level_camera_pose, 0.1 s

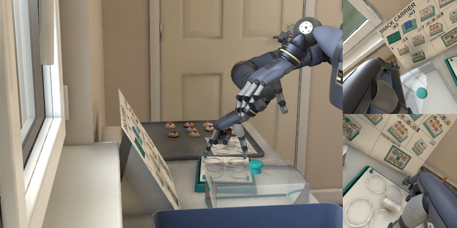R 161 547 1614, -3 100 0, -100 -3 9, 71, tips 15 -12 123, 15 105 124, 6 43 75, -10 40 66, -22 39 60. L 226 359 1381, 0 100 0, 97 0 22, 96, tips 15 12 123, 21 -106 124, 4 -106 125, -13 -107 122, -28 -104 102. Base. Camera 1411, 0 26 97, 100 0 0
R540637653497600500400497509071t500500500i500500500m500500500r500500500l500500500 L556590595500600500597500522096t500500500i500500500m500500500r500500500l500500500 B500500500

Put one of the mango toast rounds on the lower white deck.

R537634658497600500400497509049t500516500i499487501m500500501
